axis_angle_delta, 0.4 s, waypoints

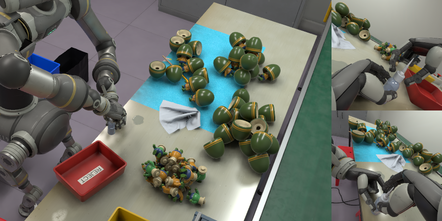R 586 -87 830, -21 21 -96, 71 70 0, 24, tips 13 21 104, 20 58 105, 6 58 105, -8 34 55, -17 33 50. L 586 -83 790, 17 -95 -25, -98 -18 -1, 21, tips 14 -21 105, 19 -55 105, 5 -55 106, -9 -36 47, -18 -35 43. Camera 1159 -1114 1959, -25 70 -67, 90 43 11

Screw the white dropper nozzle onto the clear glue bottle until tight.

right position: -0.1 0.6 -0.1; rotation: 0.14 0.05 0.99 6.1; thumb: 0.0 0.0 0.0; index: 0.0 0.0 0.0; middle: 0.0 0.0 0.0; ring: 0.0 0.0 -0.1; little: 0.0 0.0 0.0
left position: 0.0 0.0 -0.5; rotation: 0.56 0.80 0.21 0.7; gripper: 0.7; thumb: 0.2 -3.4 -1.5; index: -0.2 1.7 -0.6; middle: 0.0 1.8 -0.8; ring: 0.0 0.0 0.0; little: 0.0 0.0 0.0
